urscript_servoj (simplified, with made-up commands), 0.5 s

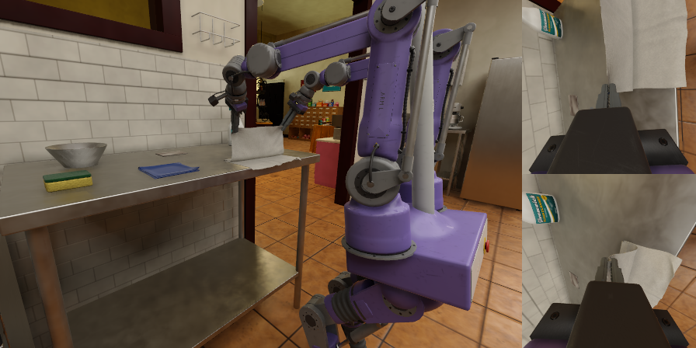R joints -7 -12 89 4 45 92, 464 -97 1030, 56 14 -82, -82 0 -57, 6. L joints 15 -9 91 39 58 -126, 461 183 1035, 52 -38 -76, -82 0 -57, 2. Torso joints 236. Camera -283 774 1102, 69 -68 -25, -70 -71 2
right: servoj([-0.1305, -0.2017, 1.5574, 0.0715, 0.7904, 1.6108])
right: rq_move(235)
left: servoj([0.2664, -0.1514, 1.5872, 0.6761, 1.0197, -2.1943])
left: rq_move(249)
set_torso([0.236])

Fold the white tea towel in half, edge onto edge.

right: servoj([-0.1011, 0.1321, 1.3914, 0.1010, 0.9888, 1.6040])
right: rq_move(238)
left: servoj([0.2063, 0.1658, 1.4079, 0.5425, 1.1418, -2.0143])
left: rq_move(255)
